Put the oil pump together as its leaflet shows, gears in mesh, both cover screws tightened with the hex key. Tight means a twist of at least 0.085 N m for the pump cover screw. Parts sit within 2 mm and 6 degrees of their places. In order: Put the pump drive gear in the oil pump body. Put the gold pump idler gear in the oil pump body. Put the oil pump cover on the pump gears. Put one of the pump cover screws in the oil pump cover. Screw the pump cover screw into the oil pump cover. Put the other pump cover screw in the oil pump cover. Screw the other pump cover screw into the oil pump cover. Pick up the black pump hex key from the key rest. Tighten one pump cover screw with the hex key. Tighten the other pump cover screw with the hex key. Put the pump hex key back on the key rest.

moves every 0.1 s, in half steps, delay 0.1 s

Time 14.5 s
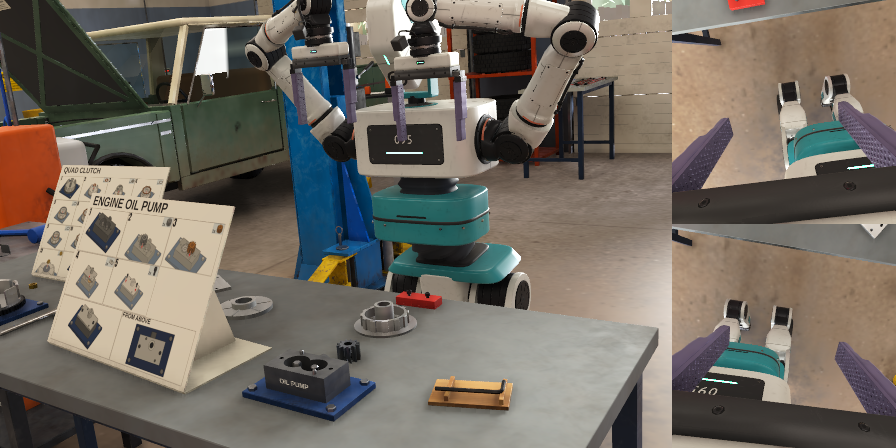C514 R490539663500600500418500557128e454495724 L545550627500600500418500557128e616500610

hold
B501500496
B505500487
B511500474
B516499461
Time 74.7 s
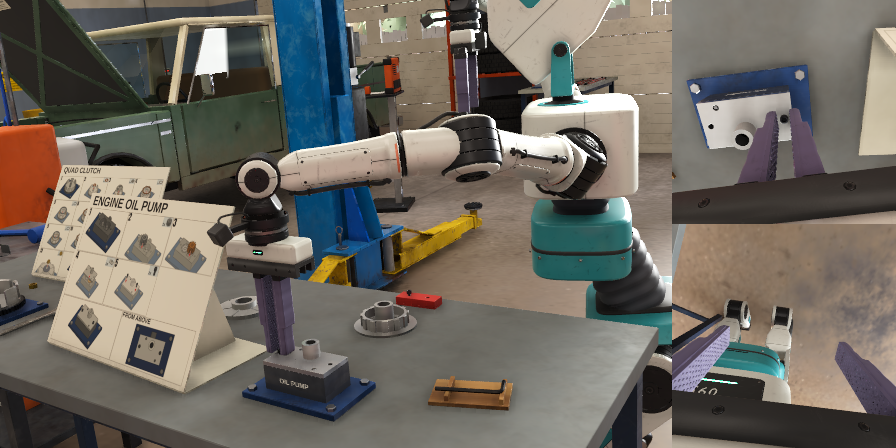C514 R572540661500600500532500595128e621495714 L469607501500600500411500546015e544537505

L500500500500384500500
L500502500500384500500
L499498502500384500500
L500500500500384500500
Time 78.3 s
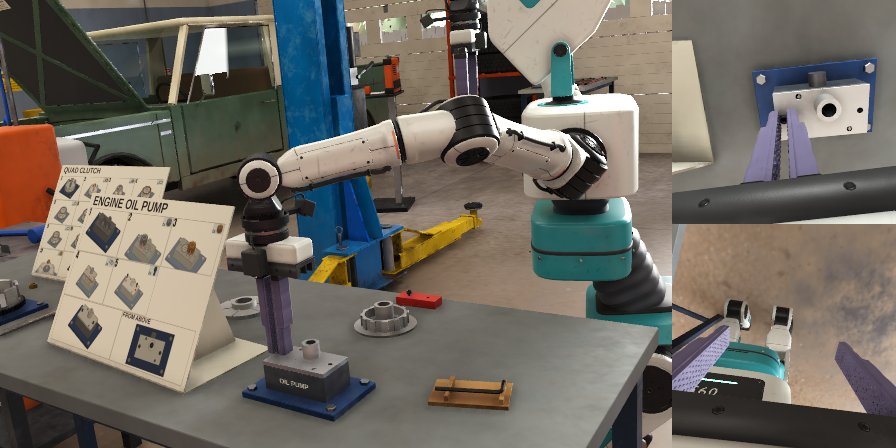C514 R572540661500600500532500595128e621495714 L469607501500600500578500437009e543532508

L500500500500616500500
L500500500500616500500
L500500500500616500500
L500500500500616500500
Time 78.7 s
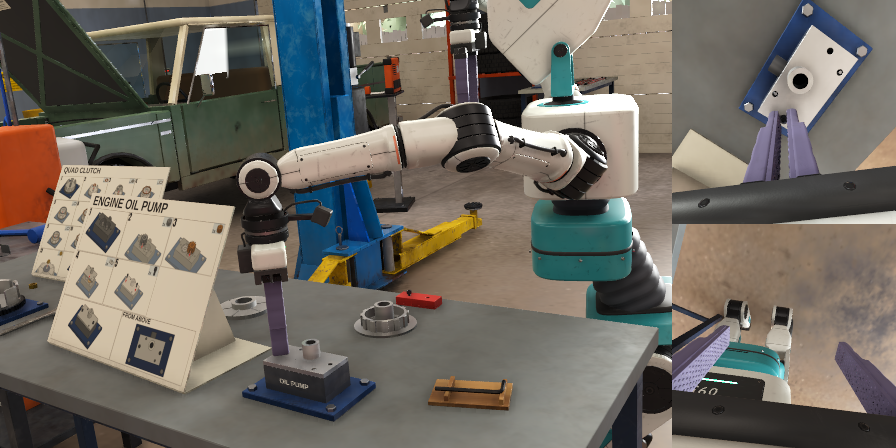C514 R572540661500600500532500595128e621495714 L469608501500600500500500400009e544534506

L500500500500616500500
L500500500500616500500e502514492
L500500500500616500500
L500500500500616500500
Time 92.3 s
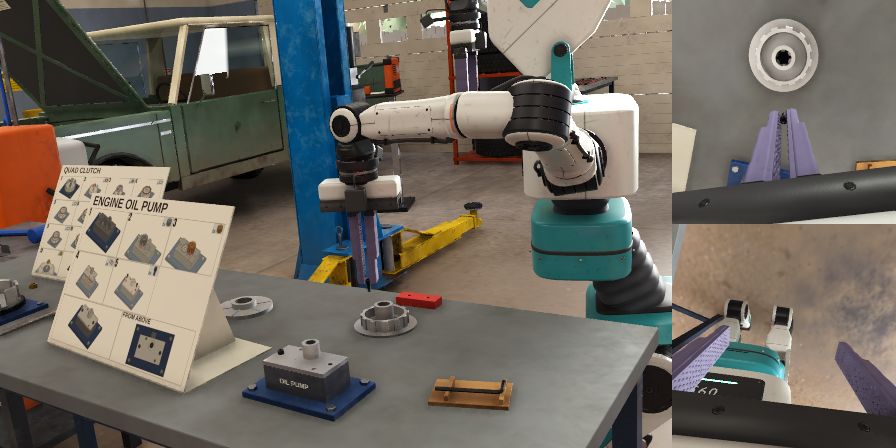C514 R572540661500600500532500595128e621495714 L503595534500600501599500486008e566527493

L458502373498404499500
L458508371496404499500
L459514374496406499500e481502507
L462520381496410501500e474506509
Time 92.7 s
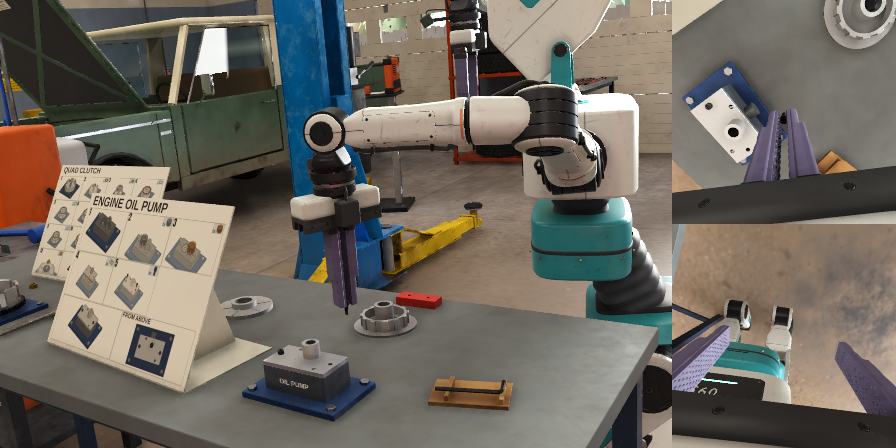C514 R572540661500600500532500595128e621495714 L494595507500600502583499556008e567528492

L473532413496438501500e477510508
L485538452496468501500
L493526479
hold
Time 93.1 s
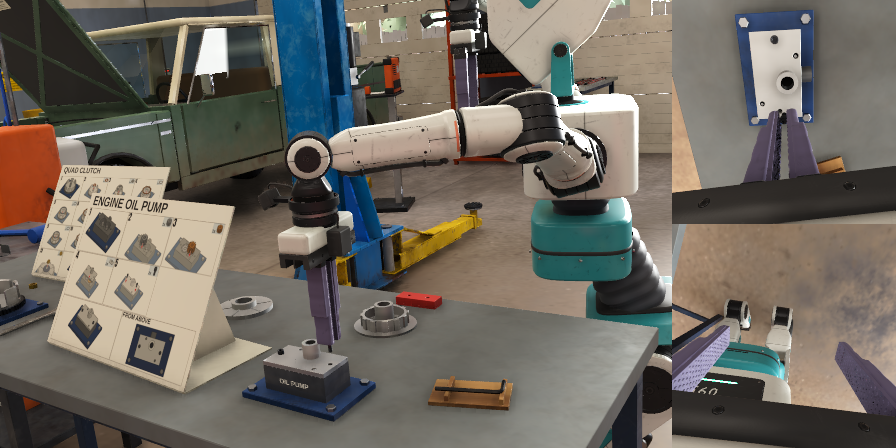C514 R572540661500600500532500595128e621495714 L488601489500600501548499588008e562531493

hold
hold
L498500499500498500500
L498500499500488500500
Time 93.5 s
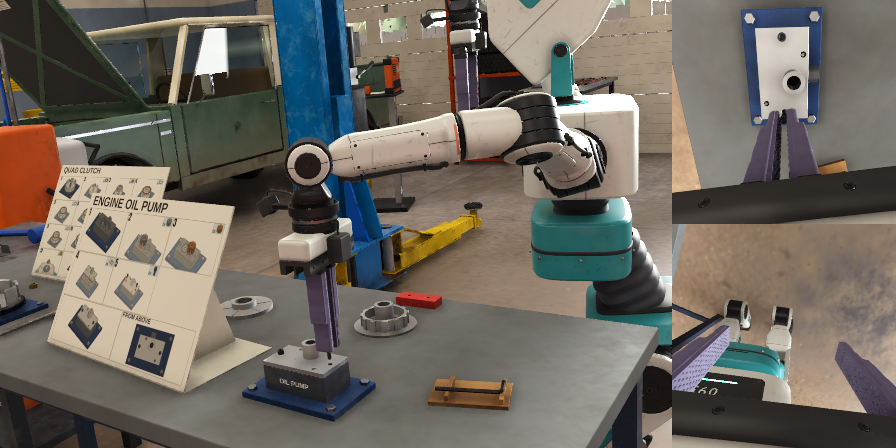C514 R572540661500600500532500595128e621495714 L487602488500600500547500588008e562531493

L500502500500480500500
L500502500500476500500
L499502502500476500500
L500502500500476500500
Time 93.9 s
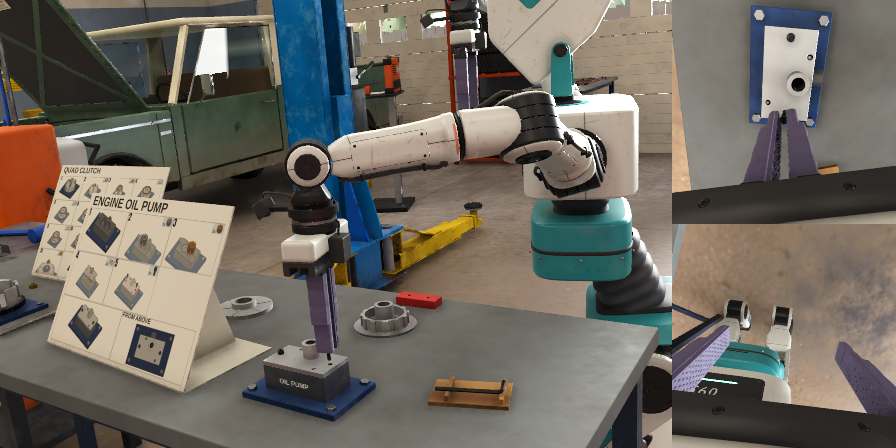C514 R572540661500600500532500595128e621495714 L487602488500600500533500595008e562530494

L500502500500478500500
L500504500500486500500
L500510500
L500512500
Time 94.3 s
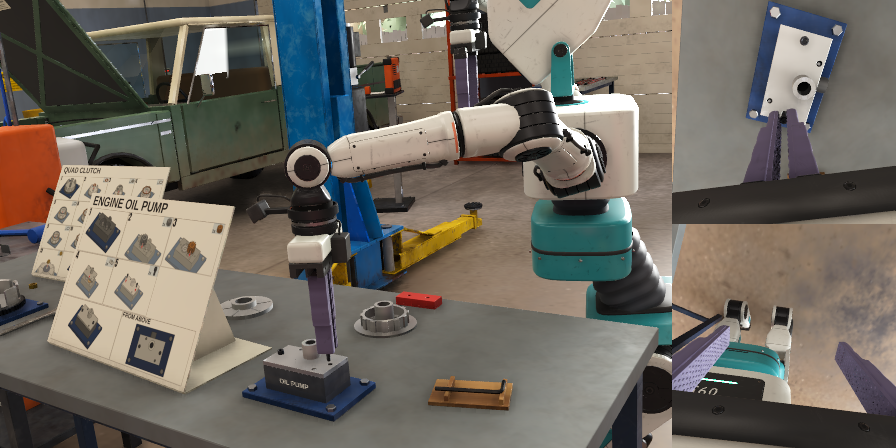C514 R572540661500600500532500595128e621495714 L487603488500600500520500598008e562530494

L500510500
L500510500
L500510500
L500510500
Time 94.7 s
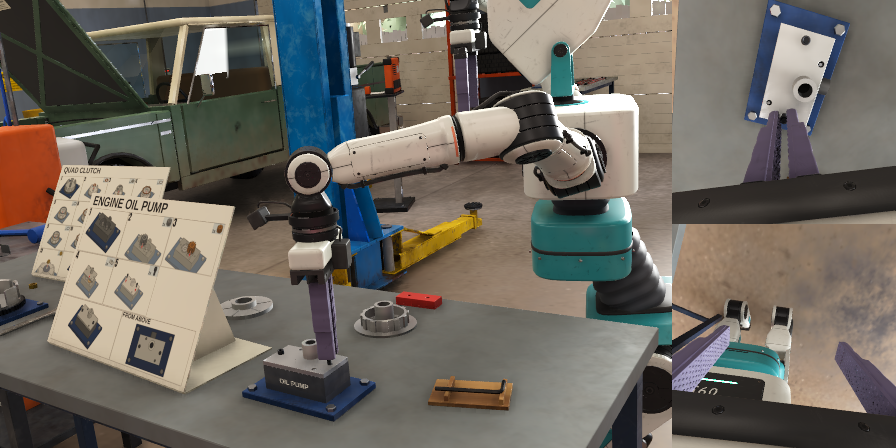C514 R572540661500600500532500595128e621495714 L487605488500600500520500598008e562531494

L500510500
hold
hold
L500502500500546500500
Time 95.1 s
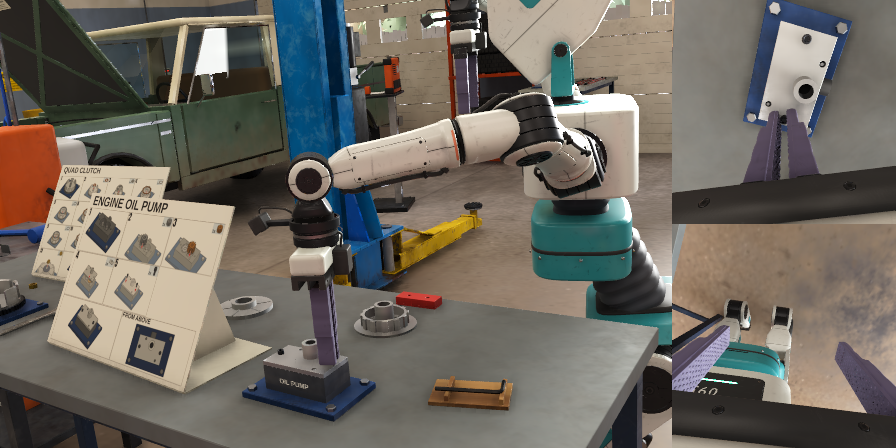C514 R572540661500600500532500595128e621495714 L487607488500600500520500598008e562531493

L500502500500592500500
L500502500500606500500
L500502500500608500500e503520490
L500502500500610500500
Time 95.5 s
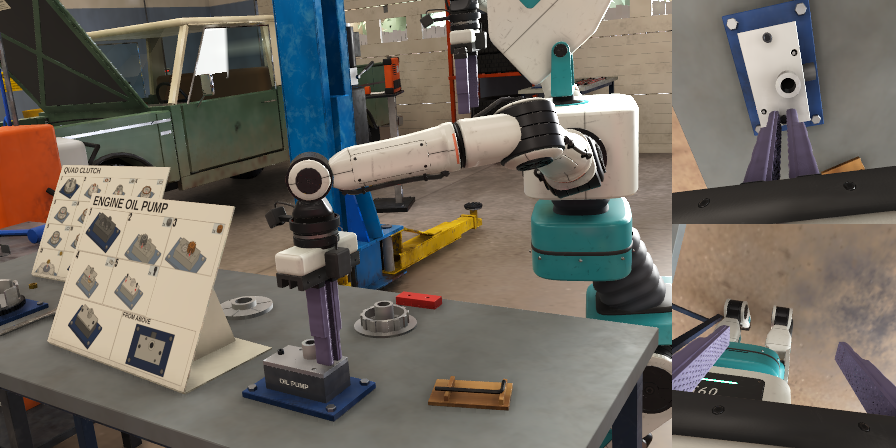C514 R572540661500600500532500595128e621495714 L487607488500600499568500573008e562533493

L500502500500608500500
L498502499500608500500
L498502499500608500500
L498502499500608500500
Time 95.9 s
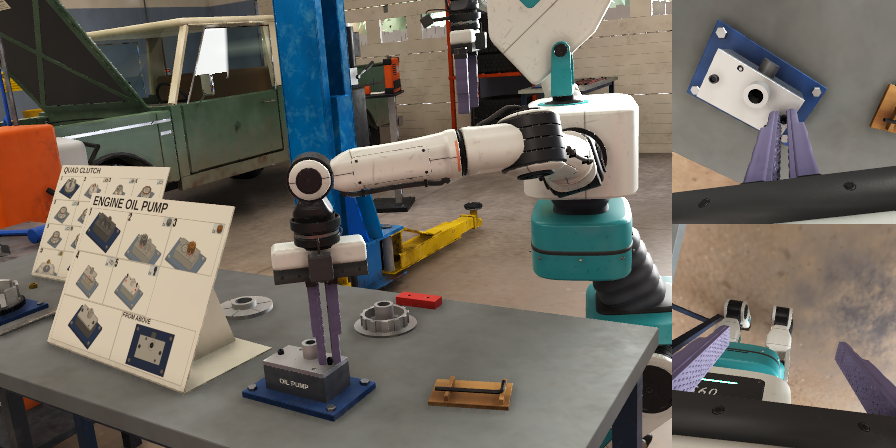C514 R572540661500600500532500595128e621495714 L487607488500600499600500498008e562536491

L498502499500608500500
L498502499500608500500e499514496
L498502499500608500500
L498502499500608500500
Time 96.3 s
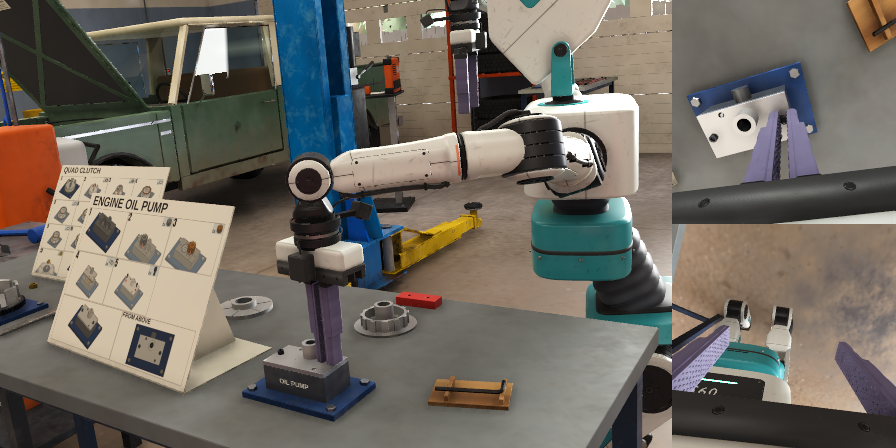C514 R572540661500600500532500595128e621495714 L488607488500600500558500419008e562539490

L498502499500608500500
L498502499500608500500
L498502501500608500500
L498502501500608500500
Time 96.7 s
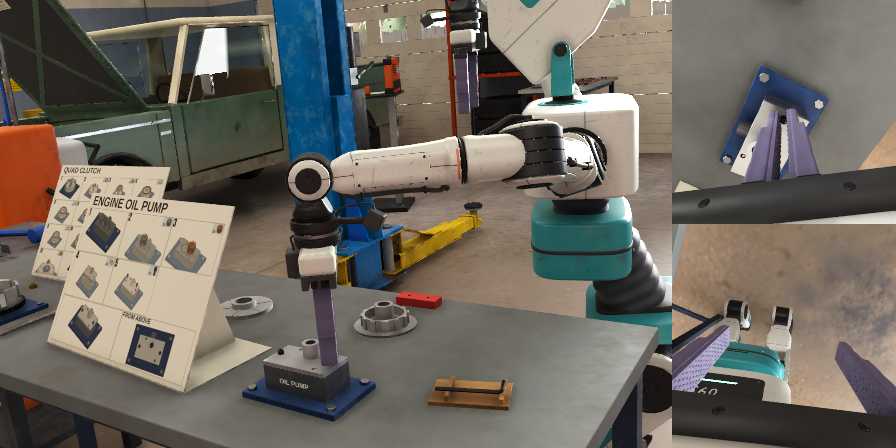C514 R572540661500600500532500595128e621495714 L488607488500600499489499401008e562540490

L498502501502610501500e503512497
L498502501502610501500
L498502501500608500500
L498502501500608500500
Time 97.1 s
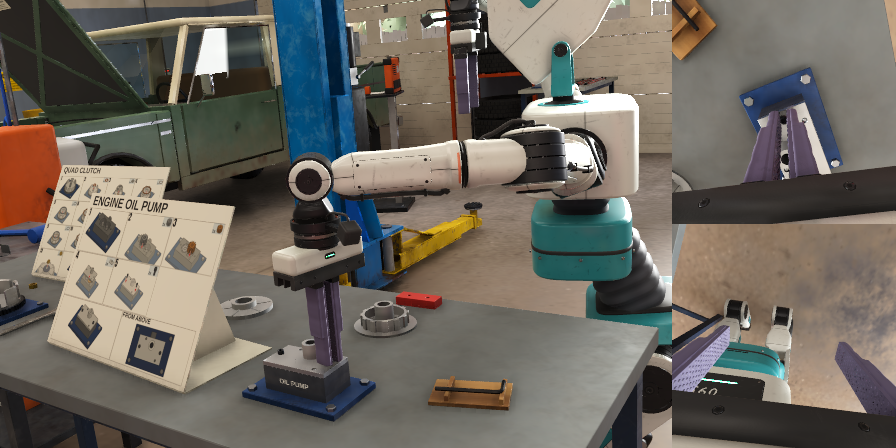C514 R572540661500600500532500595128e621495714 L487607488500600500419500441008e563541490

L498502501500608500500
L499502502500608500500
L499502502500608500500e499510498
L499502502501608498500
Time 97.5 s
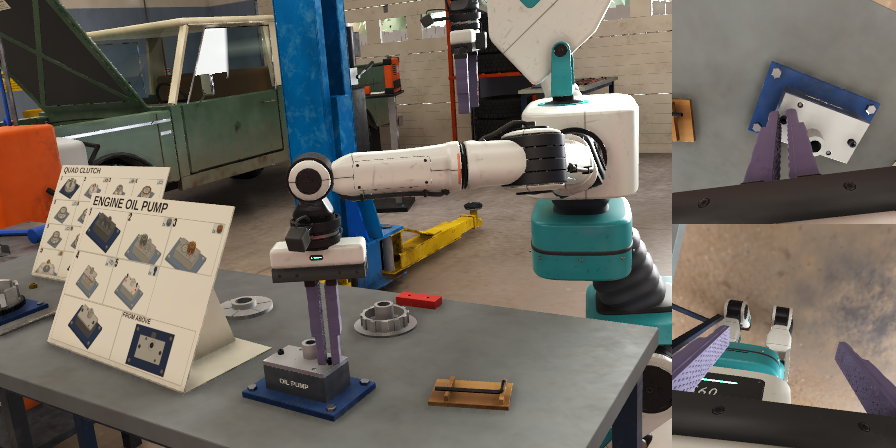C514 R572540661500600500532500595128e621495714 L487607488500600499402500520008e563542489

L499502502501608498500
L499502502500608500500
L499502502500602500510
L499502502500564500507
